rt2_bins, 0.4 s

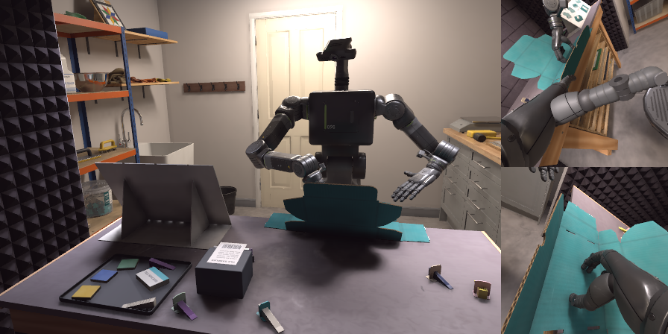R 511 -12 918, 1 1 -100, 38 93 1, 57, tips 22 11 124, 24 83 125, 6 83 125, -10 40 66, -21 39 59. L 303 285 934, 5 -7 -100, -57 82 -9, 96, tips 122 -2 32, 27 -143 97, 4 -153 102, -17 -145 97, -39 -123 85. Base. Camera 1686 13 1414, -94 -26 -24, -25 97 -4

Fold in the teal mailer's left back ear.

0 127 129 123 127 129 128 104 125 128 128 128 128 128 128 128 128 128 128 128 128 128 128 127 129 128 128 128 128 0 128 128 128 128 128 128 128 128 128 128 128 128 128 128 128 128 128 128
